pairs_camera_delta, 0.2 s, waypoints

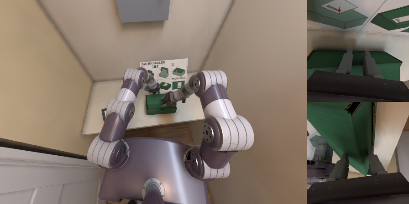R 76 4 826, -49 26 83, 6 96 -27, 47. L 33 -78 960, 30 41 86, 95 -21 -23, 28. Base. Camera 1689, 0 -54 -84

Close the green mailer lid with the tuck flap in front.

R: position x=+0 y=-1 z=+1 rotation rx=+0.3 ry=+0.0 rz=+0.0 grip=-1 | L: position x=+0 y=+0 z=+0 rotation rx=+0.0 ry=-0.1 rz=-0.2
